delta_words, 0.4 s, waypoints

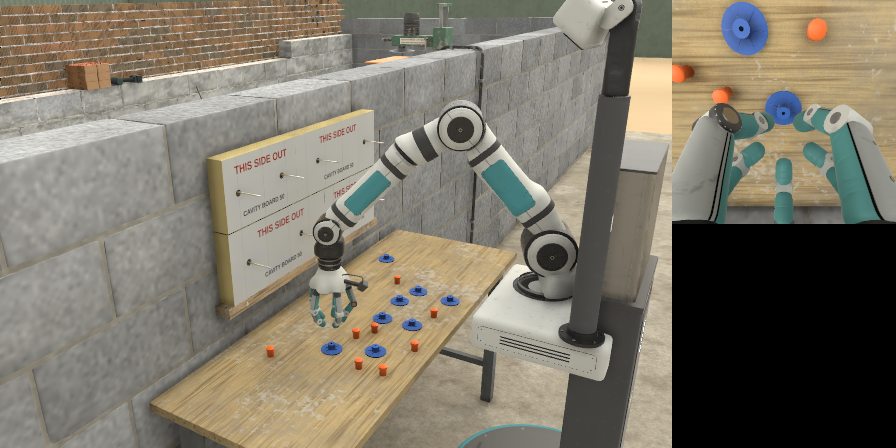R -31 784 1382, 0 100 0, -100 0 -7, 41, tips 0 -29 146, 27 -9 146, 17 23 146, -17 23 147, -27 -9 147. Base. Camera 882, -1 35 94, 100 2 0

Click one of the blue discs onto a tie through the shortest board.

R down 23 open 1t500500500i500500500m500500500r500500500l500500500
